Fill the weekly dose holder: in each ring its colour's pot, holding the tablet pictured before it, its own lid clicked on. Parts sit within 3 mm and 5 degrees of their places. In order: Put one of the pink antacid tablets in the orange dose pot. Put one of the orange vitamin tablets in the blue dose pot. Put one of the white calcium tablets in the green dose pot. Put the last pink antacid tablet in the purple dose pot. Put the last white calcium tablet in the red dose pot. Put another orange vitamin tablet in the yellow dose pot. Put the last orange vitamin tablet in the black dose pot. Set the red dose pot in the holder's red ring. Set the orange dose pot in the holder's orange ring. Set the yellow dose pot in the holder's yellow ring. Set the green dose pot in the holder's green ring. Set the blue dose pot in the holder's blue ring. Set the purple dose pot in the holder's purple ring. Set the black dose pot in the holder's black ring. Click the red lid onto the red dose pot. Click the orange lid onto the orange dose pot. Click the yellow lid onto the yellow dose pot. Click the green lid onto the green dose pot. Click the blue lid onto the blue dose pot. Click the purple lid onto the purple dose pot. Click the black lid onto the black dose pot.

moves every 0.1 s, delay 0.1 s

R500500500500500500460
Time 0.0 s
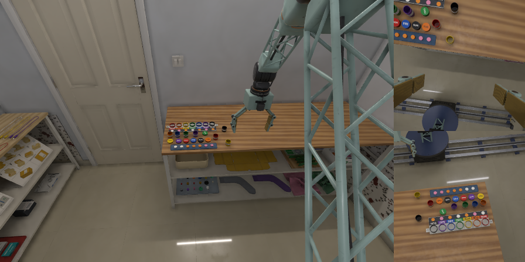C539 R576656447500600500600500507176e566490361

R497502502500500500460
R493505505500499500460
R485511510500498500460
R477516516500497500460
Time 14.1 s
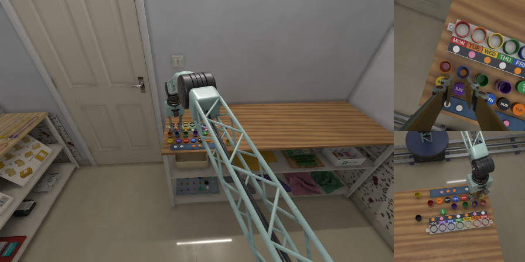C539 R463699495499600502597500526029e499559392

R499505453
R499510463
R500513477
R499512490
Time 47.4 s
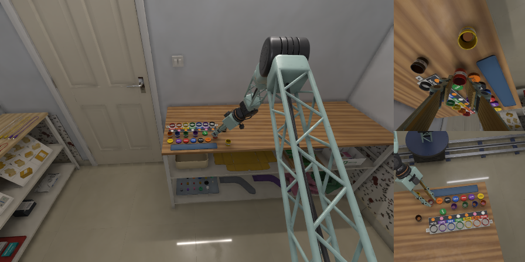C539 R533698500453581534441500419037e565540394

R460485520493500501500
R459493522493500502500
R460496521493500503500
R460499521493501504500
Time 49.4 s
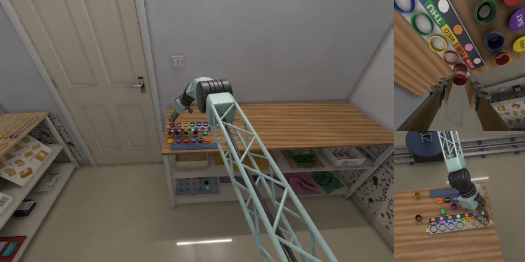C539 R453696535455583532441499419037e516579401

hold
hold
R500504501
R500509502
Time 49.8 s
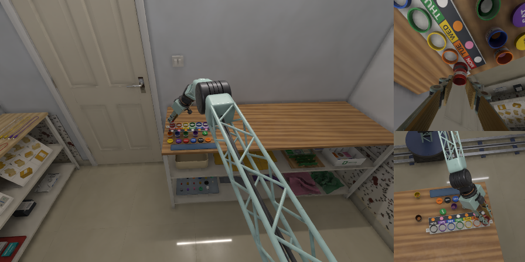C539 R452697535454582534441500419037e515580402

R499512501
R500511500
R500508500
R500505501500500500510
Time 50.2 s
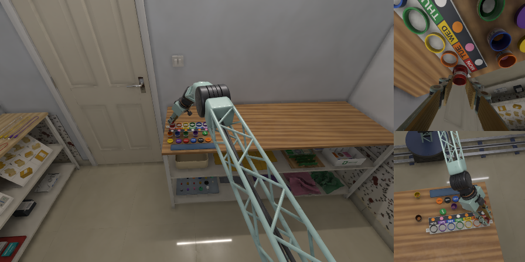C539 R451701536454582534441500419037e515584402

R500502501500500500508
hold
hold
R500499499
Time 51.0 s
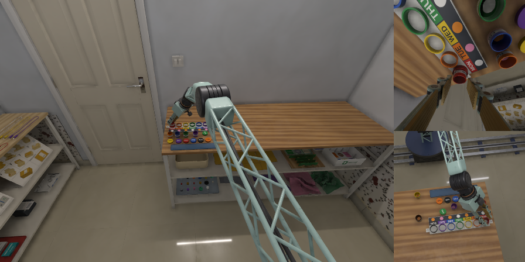C539 R451699536454582534441500419046e515581402

R500477486
R500486474
R499497462
R499505456
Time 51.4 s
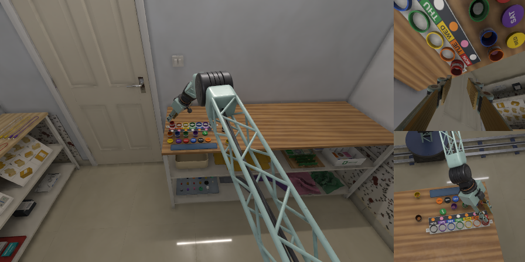C539 R451691528453581535441501420046e515561398

R499510456
R499511459
R498510467
R498510475
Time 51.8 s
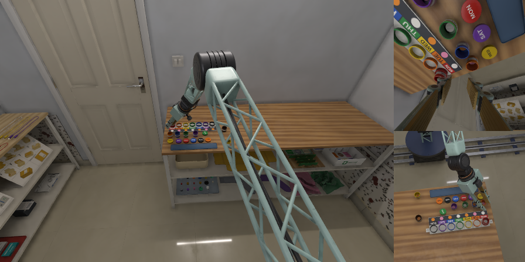C539 R452695510454581536440501420046e513548393

R499508486
R499506494
R499505498
hold
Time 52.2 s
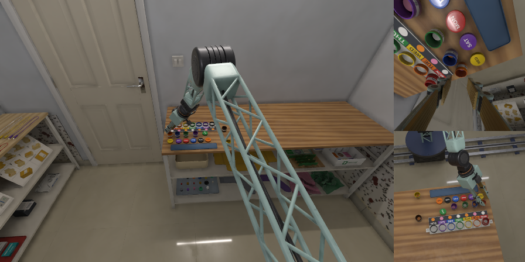C539 R451698504454582535441500419046e513548392

hold
hold
R500505500
R500511500
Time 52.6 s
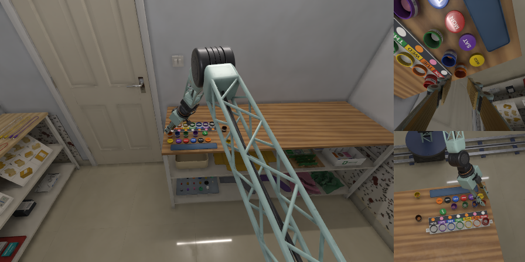C539 R451698504454582534441500419046e513548393

R500514500
R500512501
R501509501
R500507500
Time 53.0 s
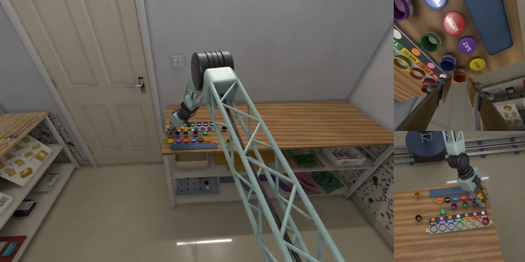C539 R451704505454582534441500419046e512553394

R500503500
hold
R500500500
R500499500500500500487
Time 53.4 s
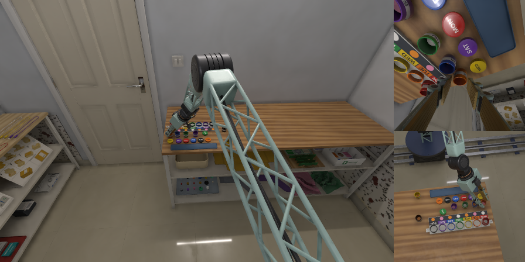C539 R451705504454582534441500419046e512553394

hold
R500500500
hold
hold
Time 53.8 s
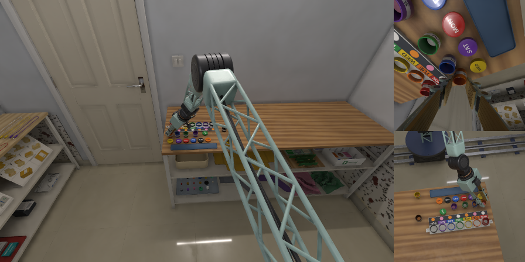C539 R451705504454582534441500419037e512553394

hold
R500497500
R500493500
R501484502
R503475506
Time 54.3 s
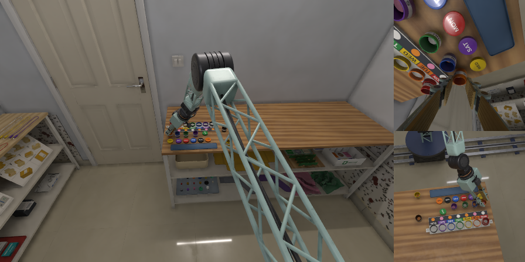C539 R451701505454582534441500419037e513551393

R508471516
R513473528
R517482538
R518491544
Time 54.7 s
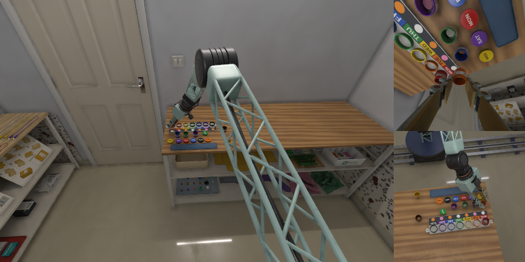C539 R456690516455583532441499419037e517551395

R518498545
R516504541
R513509533
R508515524
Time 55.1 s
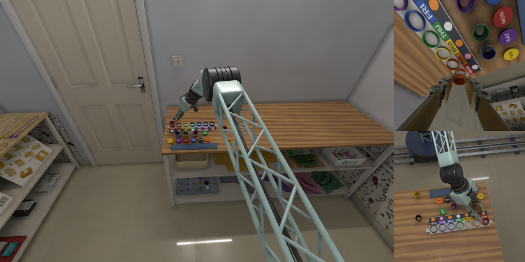C539 R464691533454583531442499419037e523570401

R503516514
R500513506
R499508501
hold
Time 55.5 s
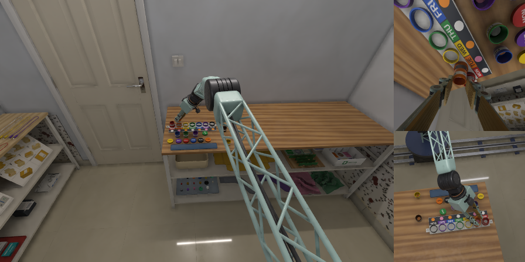C539 R465697537453582534441500419037e524577403

R500501499
hold
hold
R500505500
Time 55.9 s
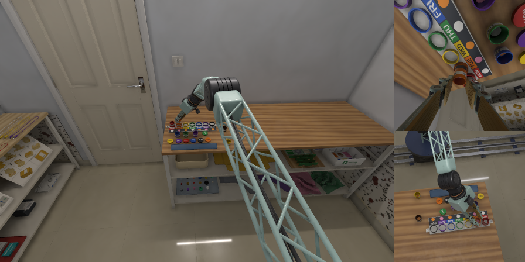C539 R465697536454582534441500419037e524577403

R500509499
R500511499
R500510500
R500507500
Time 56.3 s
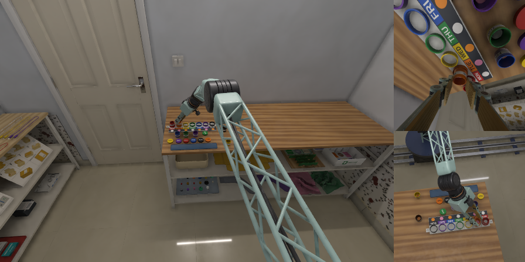C539 R465701536454582534441500419037e524580403

R500506500500500500510
R500502500500500500509
hold
hold
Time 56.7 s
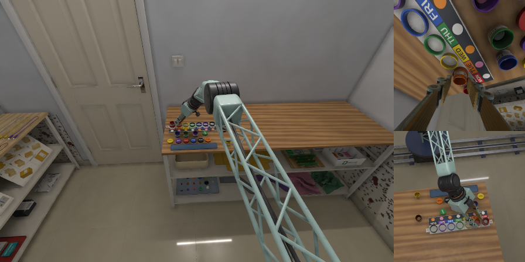C539 R465702536454582534441500419047e524581403

hold
R500495500
R501489499
R505485497
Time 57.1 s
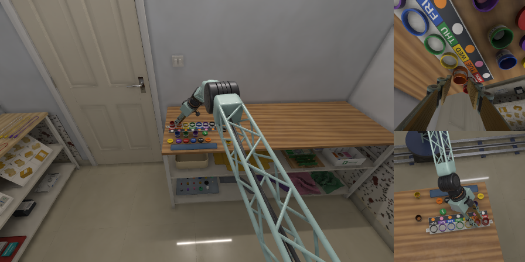C539 R465700536453582534441500419046e524579403

R512487493
R525490486
R537494479
R545496474
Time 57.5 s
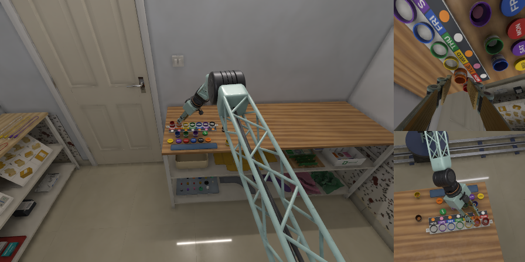C539 R476696530454581535441501420046e530565401

R547497471
R548498471
R549499471
R548501471
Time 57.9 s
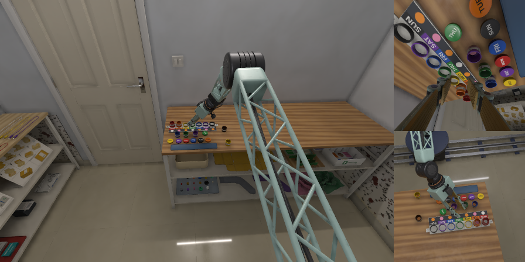C539 R494695520453581536440501420046e539553399

R548501471
R548501471
R548502471
R549502472
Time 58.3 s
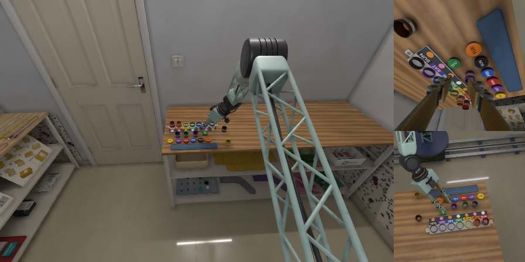C539 R518695506453581536440501420046e556540395

R549502472
R548501471
R547501471
R546502473
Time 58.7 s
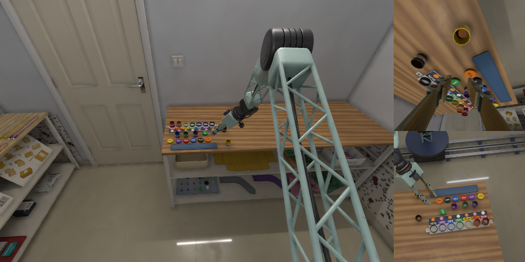C539 R539696493454581535441501420046e570534391

R543502475
R536503479
R527504484
R517505490
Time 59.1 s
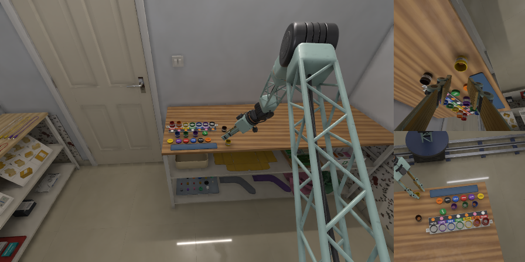C539 R555697484453581535441500419046e581531388

R508505495
R502504499
hold
hold
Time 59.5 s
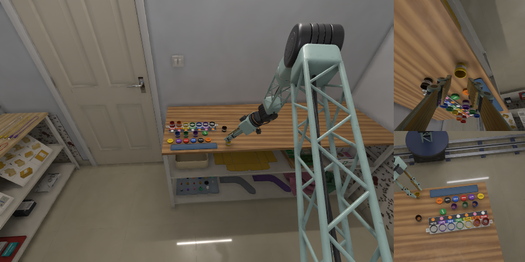C539 R557698483453582534441500419046e583532388

R500506500
R500511500
R500514500
R500512499
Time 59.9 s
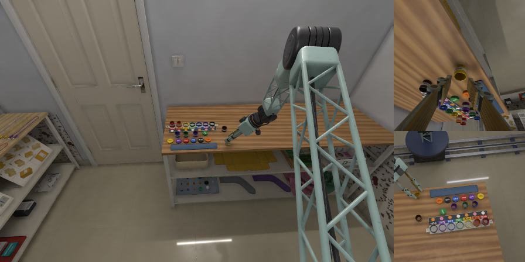C539 R557701483454582533441500419046e583534389

R500509500
R500506500
hold
hold
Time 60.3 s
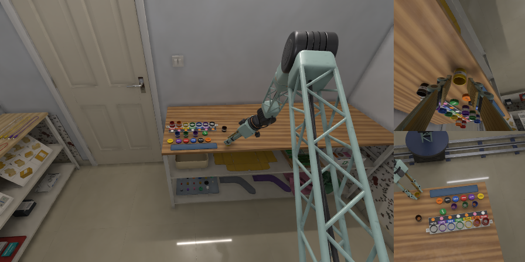C539 R557705483453582534441500419046e583537390

hold
R500501500500500500487
hold
R500500500
hold
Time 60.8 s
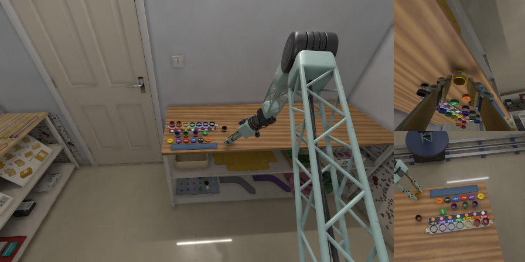C539 R557705483453582534441500419037e583537390

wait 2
R500499501500500500495
R497497502
R492494505
R482492512
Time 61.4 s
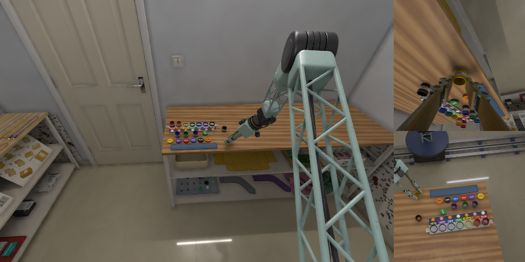C539 R556704483453582534441500419037e582537390

R472491520
R463492526
R459493529
R457494530
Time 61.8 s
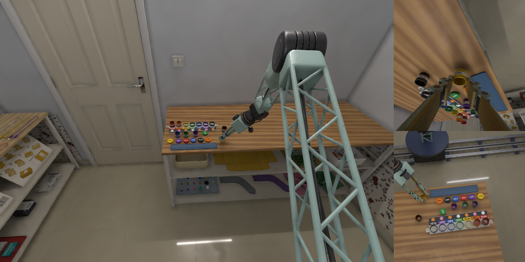C539 R543700492454582532442499419037e571539393

R457494530502501500500
R457494530
R457494530
R457496531
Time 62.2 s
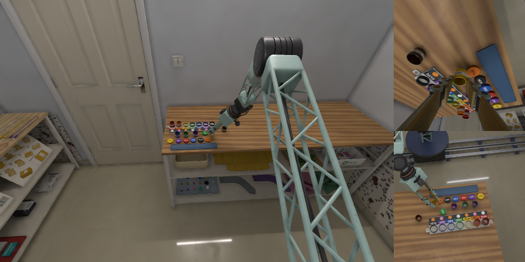C539 R524698505454583532441499419037e558544396

R457495531
R457495530
R457496530
R457496531
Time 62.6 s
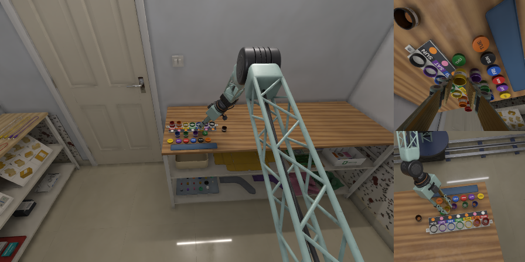C539 R506696518455583532441499419037e546553399

R457497530
R460497528
R464499526
R470501521
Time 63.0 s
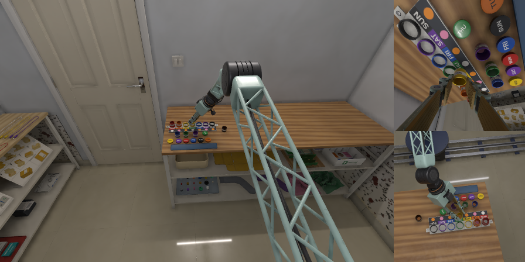C539 R488695530455583532441499419037e536566402

R476502517
R485503511
R492505506
R497504503
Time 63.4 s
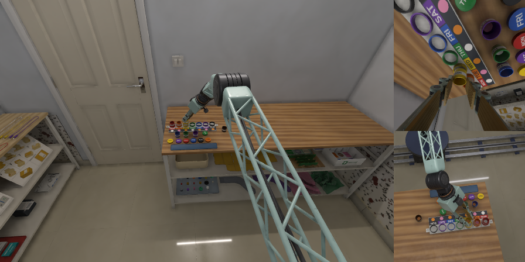C539 R479696536455583533441500419037e531574403

hold
hold
hold
R500504501
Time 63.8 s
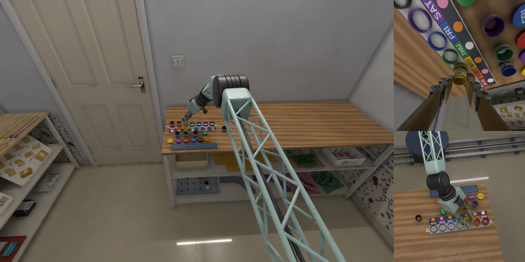C539 R479697537454582534441500419037e532574404

R500508501
R500511501
R500511500
R500509500
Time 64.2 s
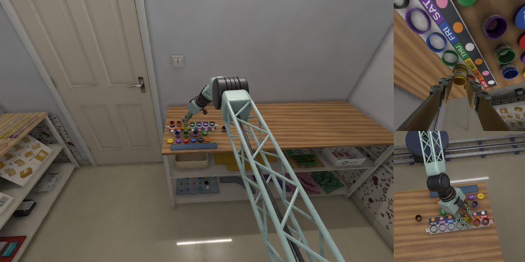C539 R479700537454582534441500419037e531578404

R500506500500500500510
R500502500500500500508
hold
R500500500
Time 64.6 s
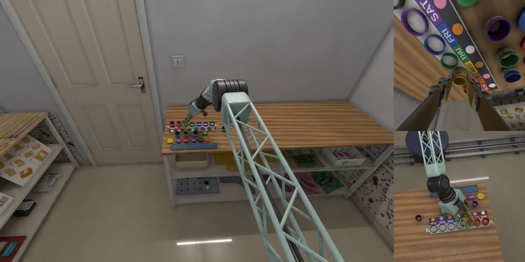C539 R479703537454582534441500419046e531579404

R500498500
R500493500
R500487499
R501480495
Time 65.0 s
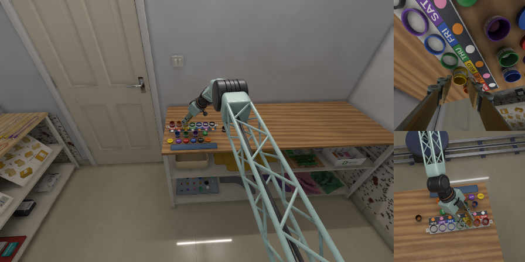C539 R479701537454582534441500419046e532577404

R501478488
R501485473
R502495459
R503503452
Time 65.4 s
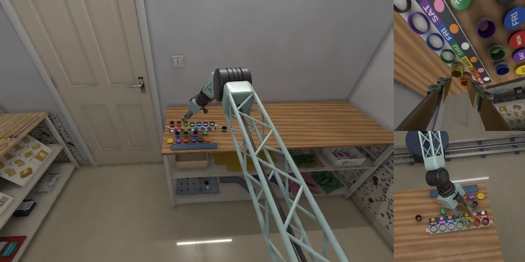C539 R479693529454581535441501420046e532558400

R503506451
R502507458
R501507467
R500508479
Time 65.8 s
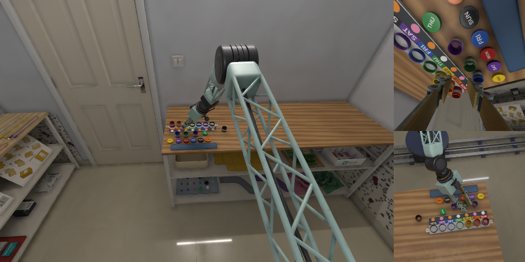C539 R481695510454581536440502420046e531544395

R500508490
R500505497498499500500
hold
hold
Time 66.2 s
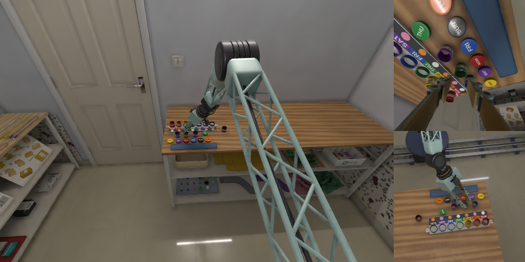C539 R481698506454582535441500420046e531544395

R500505500
R500511499
R500514499
R500513500
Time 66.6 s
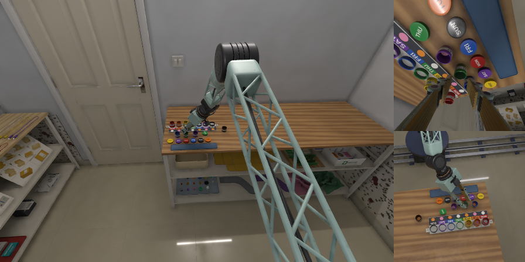C539 R481701505454582534441500419046e531547396

R500510500
R500507500
hold
hold
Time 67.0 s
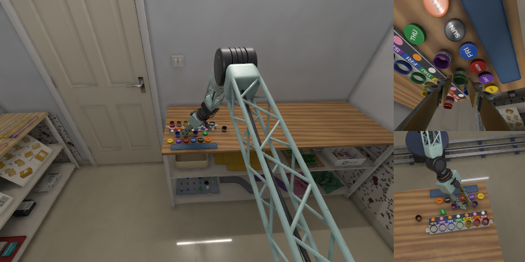C539 R481705506454582534441500419046e531549397

hold
R500500500500500500488
hold
hold
hold
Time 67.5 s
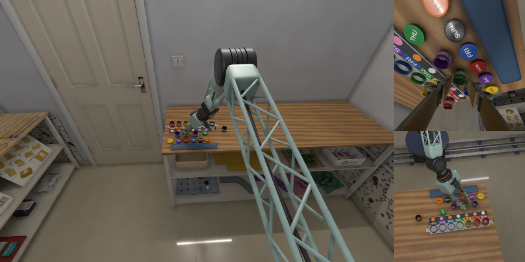C539 R481705506454582534441500419037e531549397

hold
hold
R500497500500500500495
R501492501
R504487509
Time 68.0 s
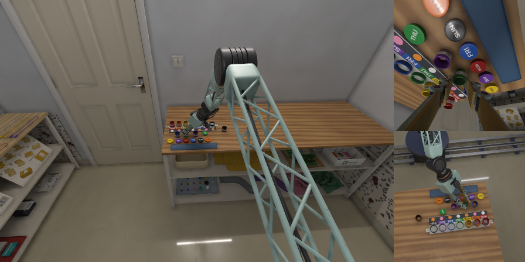C539 R481703506454582534441500419037e531548396

R507485520
R511486532
R514487542
R515490545
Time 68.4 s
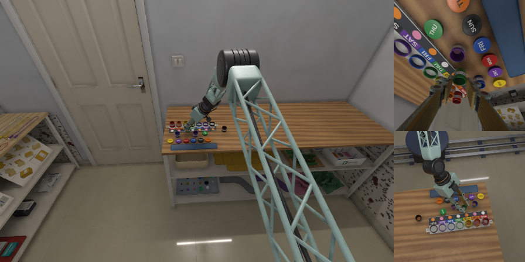C539 R485697519454583532441499419037e535554399

R514493543
R512496538
R509499531
R505503522
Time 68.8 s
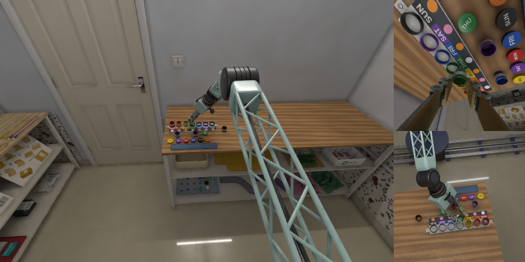C539 R491695534454583532441499419037e539570403

R502505512
R500506505
hold
hold
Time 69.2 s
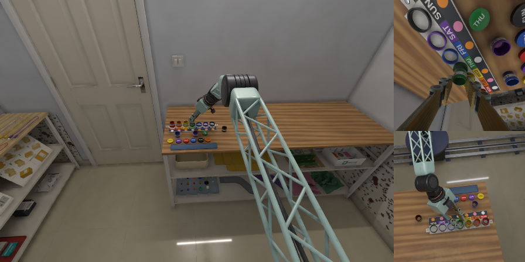C539 R492697538454582534441500419037e540574404

hold
hold
R500504500
R501508500
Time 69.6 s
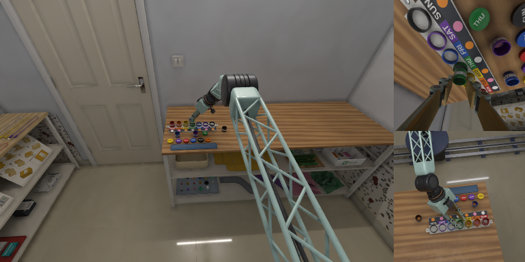C539 R492697538454582534441500419037e540574405

R500512501
R500511500
R500509500
R500505500500500500510
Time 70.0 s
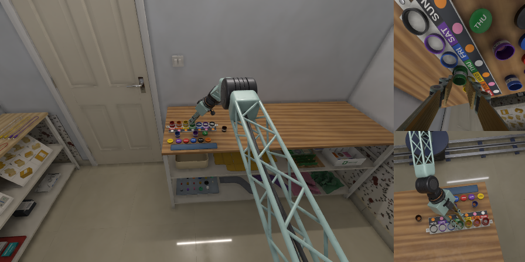C539 R492702538454582534441500419037e540578405

R500502500500500500509
hold
hold
hold
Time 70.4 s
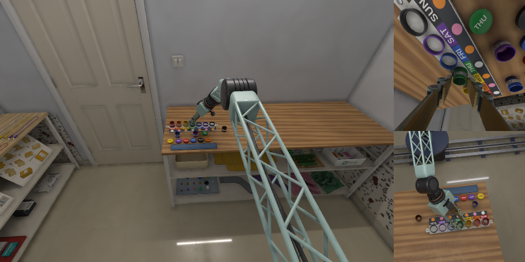C539 R492702538454582534441500419046e540578405

hold
hold
R500495500
R500489500
R499482498
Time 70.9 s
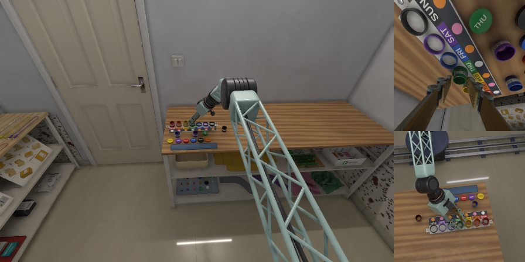C539 R492700538453582534441500419046e540576405

R496480495
R487483485
R478488475
R471495466
